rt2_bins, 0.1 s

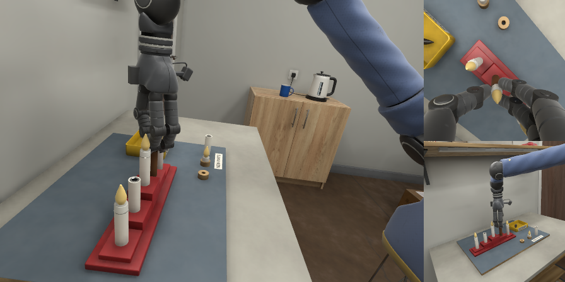R 834 -76 980, 0 1 -100, -62 79 0, 8, tips 0 -16 176, 15 16 178, -15 14 177. Camera 738 411 1198, -5 -92 -38, -99 1 12

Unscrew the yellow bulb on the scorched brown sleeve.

0 128 129 128 127 128 166 255 128 129 128 128 127 128 128 128 128
